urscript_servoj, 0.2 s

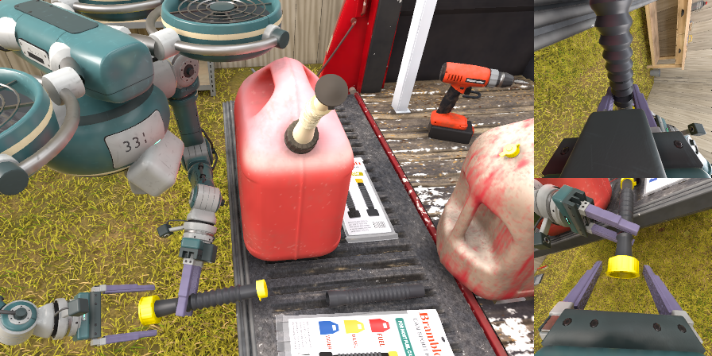R joints -18 72 -29 115 -40 22 -73, 258 -146 778, 39 79 -47, 66 -60 -45, 76. L joints 3 4 -37 108 28 -55 59, 319 -103 788, 41 -74 -53, 19 -51 84, 31. Torso joints 483. Camera 708 -337 1516, -46 59 -66, 78 62 0
servoj([-0.3151, 1.2603, -0.4991, 2.0051, -0.6932, 0.3825, -1.2752]) # right
rq_move(14) # right
servoj([0.0472, 0.0621, -0.6422, 1.8933, 0.4877, -0.9616, 1.0268]) # left
rq_move(156) # left
set_torso([0.483])

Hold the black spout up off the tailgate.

servoj([-0.4271, 1.2939, -0.3921, 2.0125, -0.6129, 0.4068, -1.3465]) # right
servoj([0.0472, 0.0610, -0.6427, 1.8932, 0.4866, -0.9610, 1.0272]) # left
rq_move(251) # left
